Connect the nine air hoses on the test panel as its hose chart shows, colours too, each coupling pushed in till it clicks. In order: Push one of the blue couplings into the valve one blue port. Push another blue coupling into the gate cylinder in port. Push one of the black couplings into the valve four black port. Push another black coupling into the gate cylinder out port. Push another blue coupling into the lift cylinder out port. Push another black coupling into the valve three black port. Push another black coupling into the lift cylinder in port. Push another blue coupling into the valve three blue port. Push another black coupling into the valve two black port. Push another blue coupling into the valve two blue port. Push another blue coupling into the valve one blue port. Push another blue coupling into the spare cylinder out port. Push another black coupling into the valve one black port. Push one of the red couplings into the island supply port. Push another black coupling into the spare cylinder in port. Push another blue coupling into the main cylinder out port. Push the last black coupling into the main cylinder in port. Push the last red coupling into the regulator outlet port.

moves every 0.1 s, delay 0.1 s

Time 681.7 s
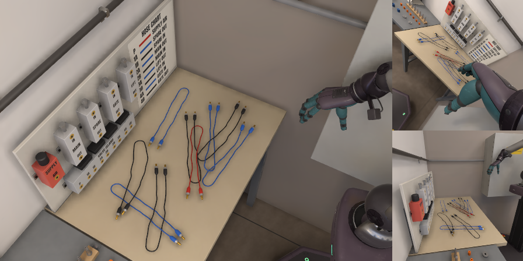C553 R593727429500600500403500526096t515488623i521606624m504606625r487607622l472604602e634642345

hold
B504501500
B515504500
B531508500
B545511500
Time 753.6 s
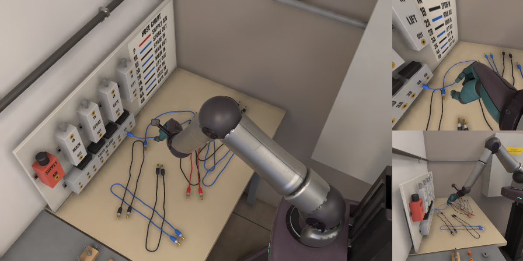C553 R467792464441578521537503593012t515528624i515566625m506543574r490540566l479539559e516676393

R516493497
hold
hold
hold
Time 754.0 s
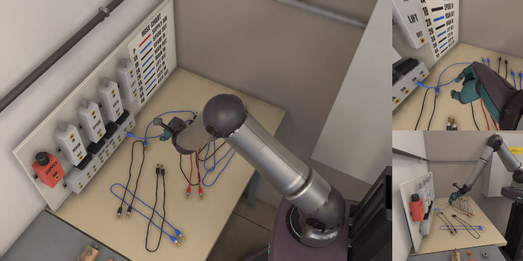C553 R472790463446582519533500595012t515528624i515566625m506543574r490540566l479539559e518673391

hold
R500488498500500498500
R499478496499500496500
R496473492498500493500e496489463
R493475489497500491500e499489468
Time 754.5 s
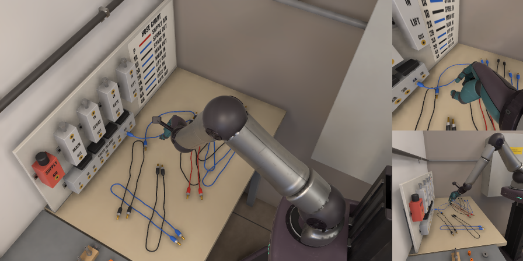C553 R472786463448583518533500595012t515528624i515566625m506543574r490540566l479539559e518671388

R490479486496500490500
R488483484495499488500
R487487479494498484500
R487491476492498479500
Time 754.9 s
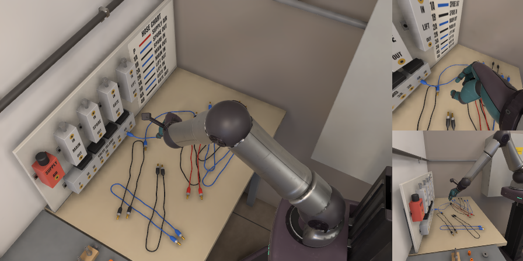C553 R469780459457589515533499595012t515528624i515566625m506543574r490540566l479539559e519667382

R486496472491496476500
R486499471491495475500
R488503471491493475500
R490505472492491476500
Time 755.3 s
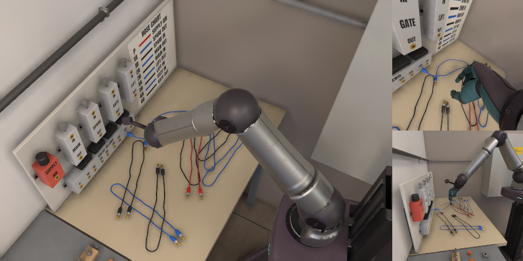C553 R465779451479598507529499596012t515528624i515566625m506543574r490540566l479539559e524665388

R493508475493489476500
R496509478494487477500
R499511480496485479500
R501511482497483480500
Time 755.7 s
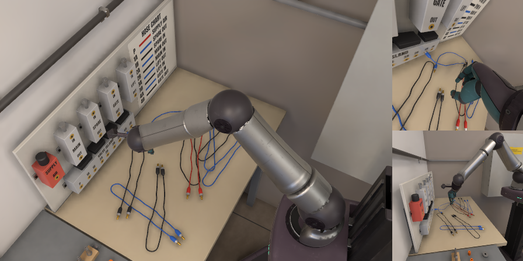C553 R464782443505600499518500598012t515528624i515566625m506543574r490540566l479539559e521669391

R504512484498482481500
R506512486499481482500
R509513488500480483500
R510514488501479484500e491506491
